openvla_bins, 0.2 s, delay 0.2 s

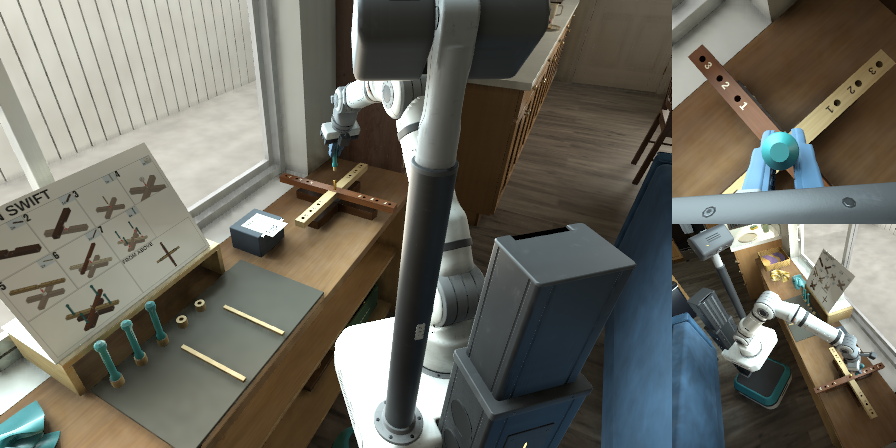R -4 -233 1353, -17 51 84, 92 -22 32, 13. Base. Camera 773, -1 -82 -57

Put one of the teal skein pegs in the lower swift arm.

148 121 161 129 140 136 0 128 128 128
